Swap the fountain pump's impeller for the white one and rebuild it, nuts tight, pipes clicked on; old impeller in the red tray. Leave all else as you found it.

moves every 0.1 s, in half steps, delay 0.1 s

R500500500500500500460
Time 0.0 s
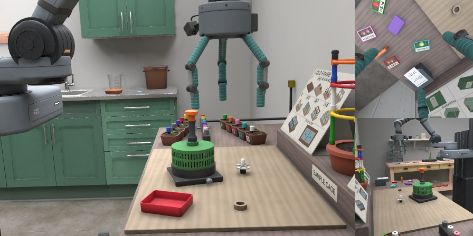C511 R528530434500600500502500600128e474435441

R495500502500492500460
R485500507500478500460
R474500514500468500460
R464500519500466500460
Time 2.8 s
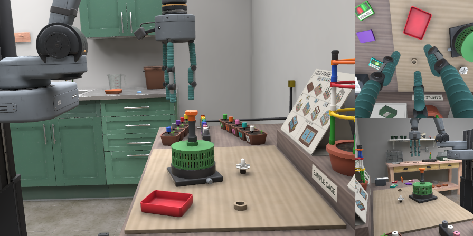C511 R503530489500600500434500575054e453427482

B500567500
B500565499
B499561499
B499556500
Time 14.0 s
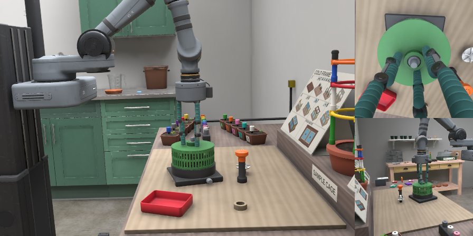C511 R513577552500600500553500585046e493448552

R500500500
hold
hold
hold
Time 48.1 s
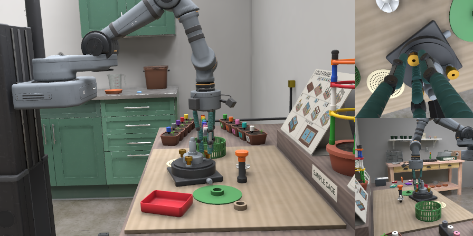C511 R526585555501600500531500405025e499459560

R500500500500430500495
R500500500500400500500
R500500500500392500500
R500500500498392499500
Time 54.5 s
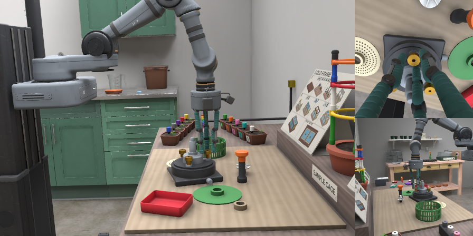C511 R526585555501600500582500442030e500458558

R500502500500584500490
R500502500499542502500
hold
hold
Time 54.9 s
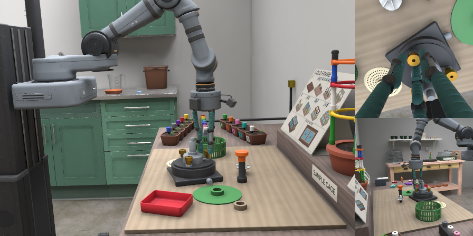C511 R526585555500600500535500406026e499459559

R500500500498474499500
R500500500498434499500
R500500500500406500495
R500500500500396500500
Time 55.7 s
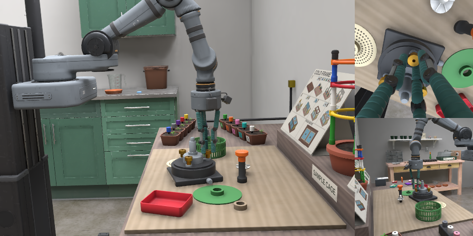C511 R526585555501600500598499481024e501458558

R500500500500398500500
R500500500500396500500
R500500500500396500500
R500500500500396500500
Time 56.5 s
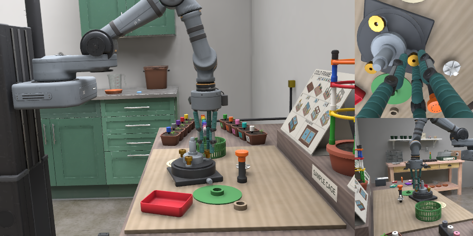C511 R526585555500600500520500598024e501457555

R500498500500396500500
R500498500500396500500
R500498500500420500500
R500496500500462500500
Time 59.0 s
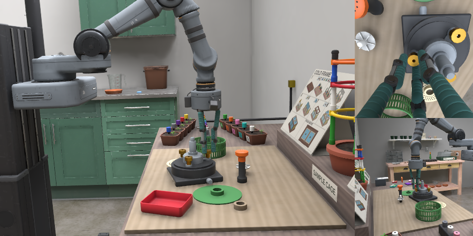C511 R526585555500600500449500414024e499459552

R500496500
hold
hold
R500500500500500500510
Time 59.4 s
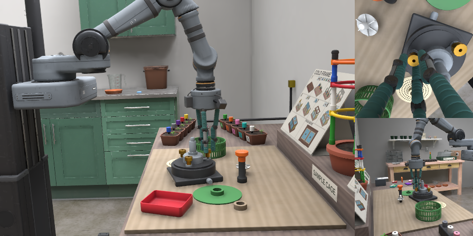C511 R526584555500600500471500404024e498458551

R500498500500500500506
hold
R500500500
R500504500
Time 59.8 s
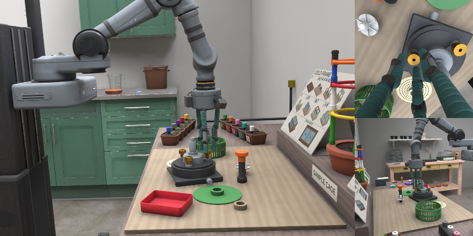C511 R526584555500600500471500404030e498458551

R500512500
R500520500500500500490
R500516500
hold
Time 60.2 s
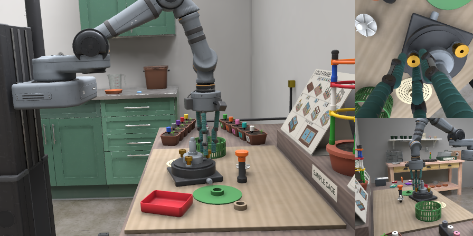C511 R526586555500600500471500404027e499460551

R500504500
hold
R500502500500500500495
R500500500
hold
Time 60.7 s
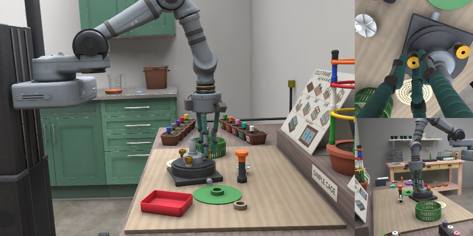C511 R526587555500600500471500404024e500460551

hold
R500486500
R500472500500502500500
R498460499500516500500
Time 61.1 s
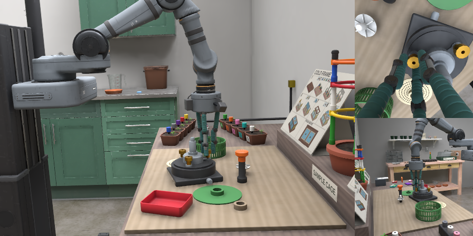C511 R526586555501600500471500404024e499459551

R499454502500532500500
R508464507500538500500
R520482516499538502500
R536508530499538502500
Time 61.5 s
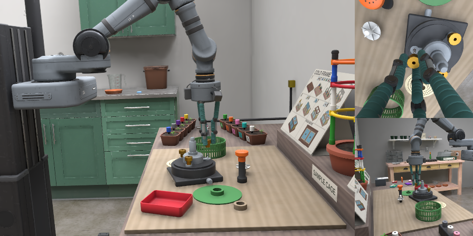C511 R526577555501600500452501412024e495453551

R547532540500538500500
R551556542501538498500
R550572539501538498500
R540582531501536498500
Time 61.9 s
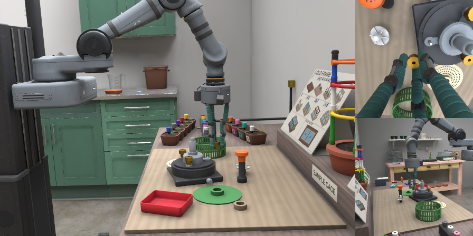C511 R536583563500600500429500429024e502462558

R529584521499536497500
R517570512499538496500
R507550505501536496500
R502526501501522498500
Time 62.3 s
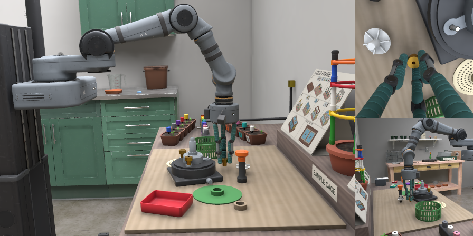C511 R542600568500600499412499452024e509478563

hold
hold
R502502501500500500500
hold
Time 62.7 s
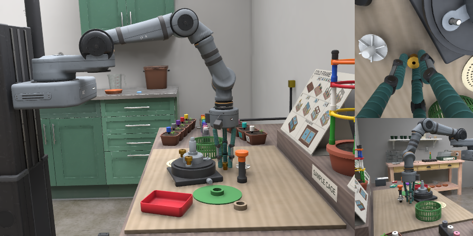C511 R542603568500600500408500461024e510480563

hold
hold
R500500500500500500500
hold
hold
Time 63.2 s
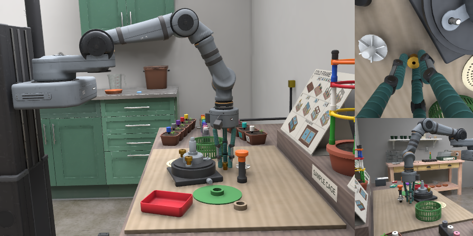C511 R542603568500600500407500462024e510480563

hold
R500500500500500500510
R500500500500500500508
hold
hold
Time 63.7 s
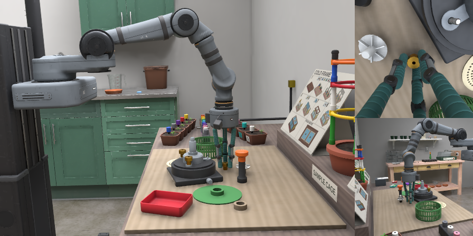C511 R542603568500600500407500462027e510480563

hold
R500492500500508500500
R500480500500524500500
R500470500500534500500
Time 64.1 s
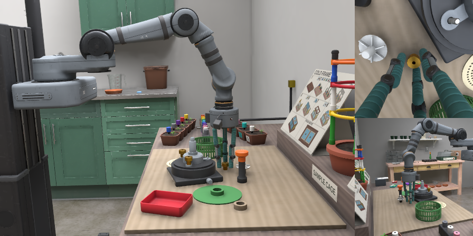C511 R542602568500600500407500464032e509480563

R497464501500538500500
R489460507500540500500
R474460512500538500500
R457458514500538500500
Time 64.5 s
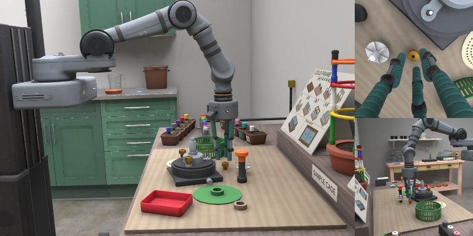C511 R541595568501600500400501491032e507473564

R438458512500538500500
R428462506501538503500
R422466498501540503500
R422470487499540502500
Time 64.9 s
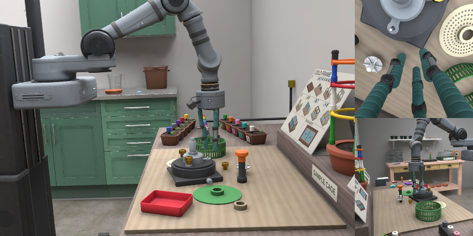C511 R529586571501600500402501520032e501460566

R420476480499538502500
R425484473501538503500
R432490465501538503500
R448500467499538502500
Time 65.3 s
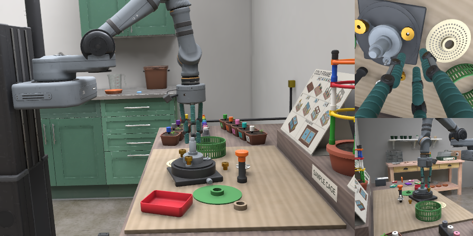C511 R512580567501600500412501548032e494450564

R469510474499540502500
R485512484499556502500
R494506492499580502500
R500500500500594500500e493502491
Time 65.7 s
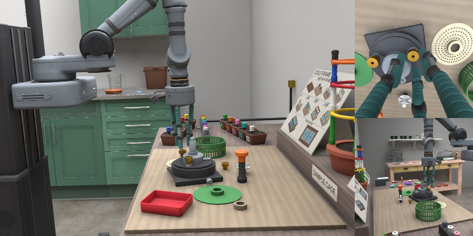C511 R504581561501600500434500575032e494449560

R499500502500600500500e486502491
R499500497500602500500e491504490
R502500501500602500500
R501500503500602500500e499500497
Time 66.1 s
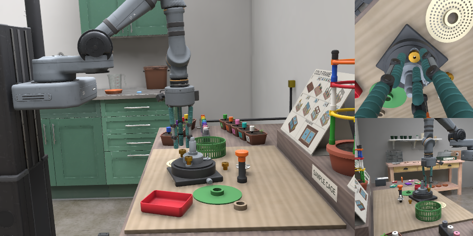C511 R504581561501600500501500600032e493450559

R499500502500602500500
R501500498500602500500e499500497
R501500498500602500500
R500500500500602500500e499498497
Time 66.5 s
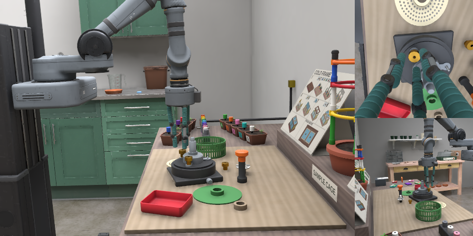C511 R504581561500600500570500571032e493450559

R499500502500602500500
R500500500500600500500e499500497
R500500500500602500500
R500500500500602500500e499500497
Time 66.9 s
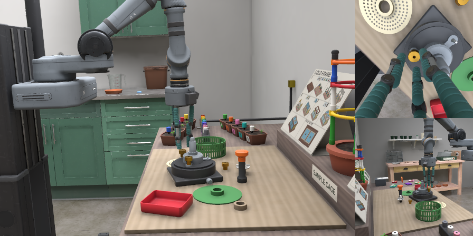C511 R504581561500600500600500503032e493450559

R500500500500600500500e496500499
R500500500500600500500
R500500500500602500500
R500500500500574500500e504498501
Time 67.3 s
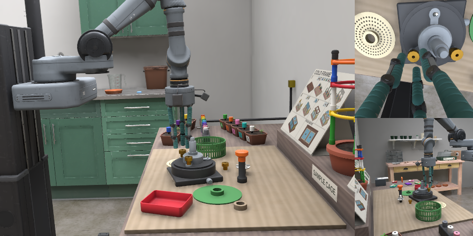C511 R504581561501600501573500432032e493450559

R498500499497534501500
hold
R500502500500500500500
hold
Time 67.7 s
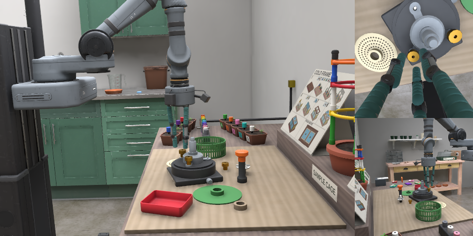C511 R504581561500600500546500411032e494449560

R500500500
R500508500
R499520502500500500484
R499522502
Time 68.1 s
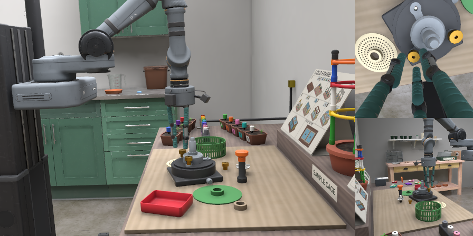C511 R504582561500600500547500412032e494450560

R500512500
R500504500
hold
hold
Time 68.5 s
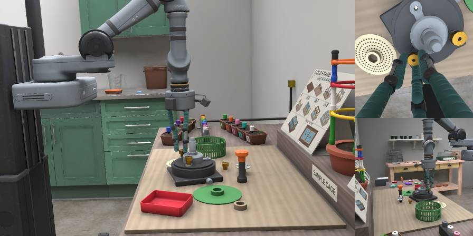C511 R504585561501600500546500411024e496453560

R500500500500480500500
R500500500500456500490
R500500500500430500500
R500500500500410500500
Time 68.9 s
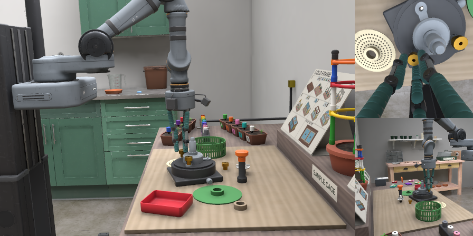C511 R504585561501600500560500420024e496453560

R500500500500400500500
R500500500500398500500
R500500500500396500500
R500500500498396499500
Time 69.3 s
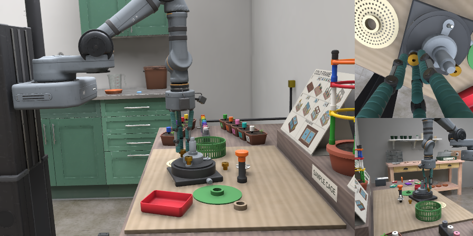C511 R504585561500600501598500480023e496453560

R500500500498396499500
R500500500500396500500
R500500500500396500500
R500500500500396500500
